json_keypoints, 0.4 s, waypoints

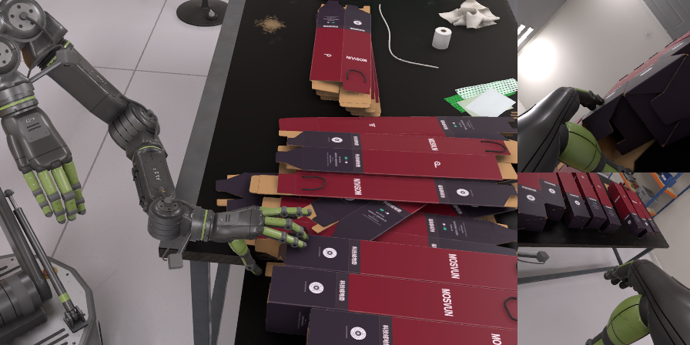R 487 76 1055, 0 0 -100, 100 0 0, 96, tips 15 -12 123, 21 106 124, 4 106 125, -13 107 122, -28 104 102. L 660 401 831, 49 52 -70, -47 -52 -71, 96, tips 23 6 124, 24 -107 124, 4 -110 125, -18 -144 98, -31 -112 97. Camera 1267 -191 1768, -57 50 -65, 64 77 4
{"right": {"points": [487.4, 76.2, 1175.2, 429.4, 76.1, 1055.3, 545.4, 76.0, 1055.2], "thumb": [14.9, -12.0, 123.1], "index": [21.1, 105.6, 124.2], "middle": [3.9, 106.3, 125.3], "ring": [-12.6, 106.7, 121.6], "little": [-28.2, 104.3, 102.2]}, "left": {"points": [601.3, 338.6, 914.8, 633.2, 370.3, 789.4, 687.4, 431.0, 872.0], "thumb": [22.7, 6.4, 123.8], "index": [24.1, -107.1, 123.6], "middle": [4.2, -110.2, 125.3], "ring": [-17.8, -144.4, 97.6], "little": [-31.2, -111.6, 97.3]}}

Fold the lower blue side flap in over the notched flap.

{"right": {"points": [488.7, 76.8, 1174.6, 430.5, 76.7, 1054.7, 546.5, 76.6, 1054.6]}, "left": {"points": [602.5, 337.8, 897.3, 637.3, 374.7, 774.0, 689.5, 431.8, 860.4], "thumb": [12.6, 10.0, 123.1], "index": [24.1, -98.1, 126.6], "middle": [4.0, -105.8, 126.0], "ring": [-17.9, -144.5, 97.5], "little": [-31.7, -111.2, 97.8]}}
